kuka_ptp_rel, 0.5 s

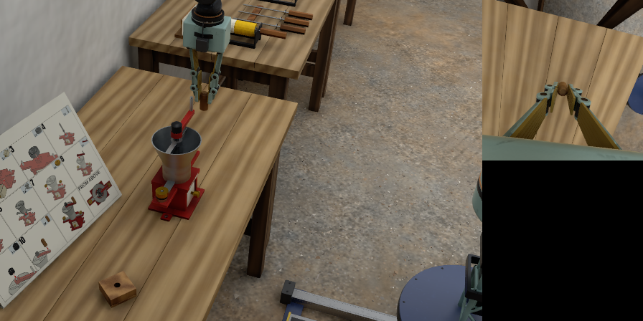R joints 2 60 80 0 40 -97, 958 -36 91, 1 0 -100, -100 -8 -1, 25. Torso joints 222. Camera 446 1470 1078, 20 -77 -61, -95 -29 6

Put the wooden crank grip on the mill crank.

PTP_REL {A1 -5.11, A2 -5.89, A3 2.95, A4 0.08, A5 2.90, A6 6.42}
GRIP(15.5)
